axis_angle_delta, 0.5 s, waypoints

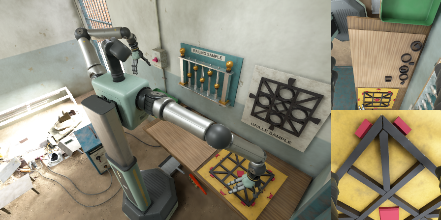R 184 -746 53, -1 -1 -100, -53 85 0, 126, tips 0 -74 146, 23 100 132, 0 73 147, -23 101 131. L 444 244 488, 5 -17 -98, 98 -17 8, 126, tips 0 76 145, 23 -74 147, 0 -74 147, -23 -74 147. Base. Camera -403 -732 1058, 57 53 -63, 61 -78 -10

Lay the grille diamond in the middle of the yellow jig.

right position: 1.7 2.6 1.0; rotation: 0.86 -0.52 -0.01 0.3; gripper: 10.7; thumb: 0.0 1.2 -0.1; index: 0.0 0.3 -0.3; middle: 0.0 -1.3 -0.1; ring: 0.0 0.2 -0.2
left position: -0.1 0.0 0.0; rotation: -0.12 0.51 -0.85 0.3
base: 0.0 0.1 0.0
